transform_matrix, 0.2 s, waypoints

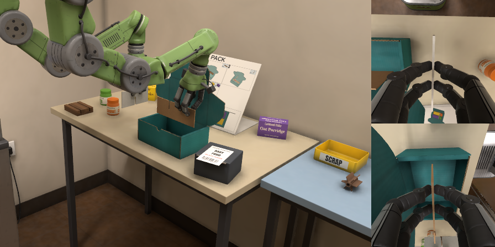R 551 -148 950, 0 25 -97, -100 0 0, 0, tips 18 -7 146, 18 7 146, -18 7 146, -18 -7 146. L 525 92 961, 0 1 -100, 0 100 1, 0, tips 18 7 146, 18 -7 147, -18 -7 146, -18 7 146. Base. Camera -423 -1032 1427, 69 62 -37, 69 -73 5
right matrix: 0.000 -1.000 -0.005 0.551 -0.968 -0.002 0.251 -0.148 -0.251 0.005 -0.968 0.950; gripper: 0.000; thumb: 0.018 -0.007 0.146; index: 0.018 0.007 0.146; middle: -0.018 0.007 0.146; ring: -0.018 -0.007 0.146
left matrix: -1.000 0.000 0.000 0.525 0.000 1.000 0.009 0.092 0.000 0.009 -1.000 0.961; gripper: 0.000; thumb: 0.018 0.007 0.146; index: 0.018 -0.007 0.147; middle: -0.018 -0.007 0.146; ring: -0.018 0.007 0.146
base: 0.000 0.000 0.000

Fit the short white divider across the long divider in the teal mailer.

right matrix: 0.001 -1.000 0.001 0.551 -0.969 -0.001 0.247 -0.148 -0.247 -0.001 -0.969 0.950; thumb: 0.018 0.002 0.142; index: 0.018 -0.005 0.141; middle: -0.018 -0.006 0.140; ring: -0.018 0.005 0.141
left matrix: -1.000 0.000 -0.005 0.516 0.000 1.000 0.001 0.056 0.005 0.001 -1.000 0.965; thumb: 0.018 -0.002 0.142; index: 0.018 0.007 0.140; middle: -0.018 0.006 0.140; ring: -0.018 -0.005 0.141
